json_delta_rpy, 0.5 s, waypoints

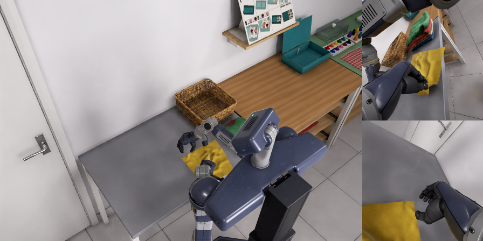R 548 -59 871, 2 3 -100, 60 80 4, 35, tips 15 21 125, 22 72 126, 4 71 126, -13 72 121, -27 74 109. L 353 -54 864, 17 0 -98, -46 88 -8, 0, tips 15 -40 126, 20 -53 126, 3 -50 127, -12 -47 122, -28 -49 109. Base. Camera -398 676 2389, 55 -41 -73, -60 -80 0

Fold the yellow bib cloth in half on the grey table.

{"right": {"position": {"x": -13.5, "y": -0.2, "z": -29.1}, "rotation": {"roll": -0.2, "pitch": -0.2, "yaw": -2.6}, "grip": 0.36, "thumb": {"thumb_x": 0.6, "thumb_y": 0.7, "thumb_z": 0.4}, "index": {"index_x": -0.5, "index_y": -0.6, "index_z": -0.5}, "middle": {"middle_x": 0.0, "middle_y": 0.0, "middle_z": -0.2}, "ring": {"ring_x": 0.0, "ring_y": 0.1, "ring_z": 0.0}, "little": {"little_x": 0.1, "little_y": 0.1, "little_z": 0.0}}, "left": {"position": {"x": -9.1, "y": 9.3, "z": -18.2}, "rotation": {"roll": 0.0, "pitch": 0.1, "yaw": 0.0}, "thumb": {"thumb_x": 2.7, "thumb_y": -24.6, "thumb_z": -8.9}, "index": {"index_x": -0.5, "index_y": 13.6, "index_z": -5.1}, "middle": {"middle_x": 1.1, "middle_y": 8.1, "middle_z": -4.1}, "ring": {"ring_x": 0.3, "ring_y": 0.1, "ring_z": -0.1}, "little": {"little_x": 0.1, "little_y": -0.7, "little_z": 0.0}}, "base": {"forward": 0.0, "left": -0.2, "turn_left": 0.0}}
